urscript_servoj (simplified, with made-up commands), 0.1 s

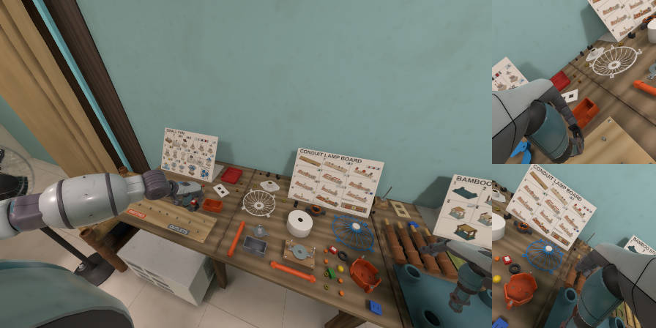R joints 76 93 -86 131 47 -49 55, 489 -429 1021, 0 0 -100, 100 0 0, 119, tips 21 -14 152, 30 130 154, 6 130 154. L joints 5 78 -17 120 48 -44 33, 528 427 927, 1 0 -100, -98 19 -1, 12, tips 21 -34 153, 23 -79 154, 9 -56 79. Torso joints 555. Base. Camera 128 30 1550, 76 27 -60, 34 -94 0
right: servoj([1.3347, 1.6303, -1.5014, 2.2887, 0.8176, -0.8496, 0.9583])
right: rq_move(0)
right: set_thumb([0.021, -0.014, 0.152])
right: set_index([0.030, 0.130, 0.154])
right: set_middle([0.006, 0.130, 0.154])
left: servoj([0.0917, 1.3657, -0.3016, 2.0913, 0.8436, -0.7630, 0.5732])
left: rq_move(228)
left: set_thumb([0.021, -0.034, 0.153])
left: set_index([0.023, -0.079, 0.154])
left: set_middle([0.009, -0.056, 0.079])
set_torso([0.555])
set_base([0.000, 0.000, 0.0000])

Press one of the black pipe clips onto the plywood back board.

right: servoj([1.3348, 1.6282, -1.5012, 2.2884, 0.8173, -0.8531, 0.9585])
right: set_middle([0.006, 0.130, 0.155])
left: servoj([-0.0194, 1.5014, -0.3337, 2.1206, 0.6625, -0.6768, 0.9252])
left: rq_move(255)
left: set_thumb([0.022, -0.048, 0.149])
left: set_index([0.025, -0.065, 0.150])
set_base([0.000, 0.000, 0.0001])
